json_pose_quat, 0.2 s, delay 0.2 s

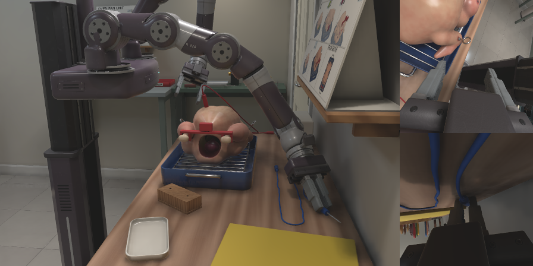R 602 -399 869, 24 -73 -64, 95 31 0, 13. L 247 91 1043, -22 -67 -71, -91 -12 39, 70. Base. Camera 362 -1220 1283, -5 96 -27, 100 5 -2
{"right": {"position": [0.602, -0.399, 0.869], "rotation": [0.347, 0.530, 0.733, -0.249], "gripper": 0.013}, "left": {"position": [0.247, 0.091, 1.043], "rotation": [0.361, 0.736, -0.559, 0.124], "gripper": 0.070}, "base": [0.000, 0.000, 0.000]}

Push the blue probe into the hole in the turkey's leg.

{"right": {"position": [0.600, -0.398, 0.871], "rotation": [0.344, 0.530, 0.734, -0.249], "gripper": 0.000}, "left": {"position": [0.249, 0.090, 1.043], "rotation": [0.361, 0.737, -0.559, 0.124]}}
